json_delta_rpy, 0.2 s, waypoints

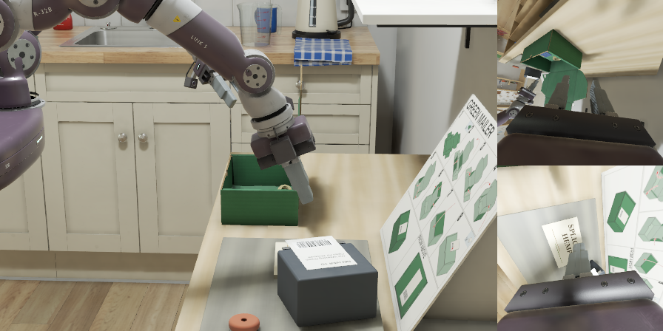R 647 -87 925, 38 6 -92, 92 0 38, 0. L 496 435 966, 56 -55 -62, 70 72 0, 40. Base. Camera 647 -1384 1380, -7 95 -30, 100 7 -1

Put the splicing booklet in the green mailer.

{"right": {"position": {"x": 20.4, "y": -20.4, "z": -5.4}, "rotation": {"roll": -0.6, "pitch": -2.6, "yaw": -0.5}}, "left": {"position": {"x": 0.1, "y": -0.4, "z": 0.0}}, "base": {"forward": 0.0, "left": -0.2, "turn_left": 0.0}}
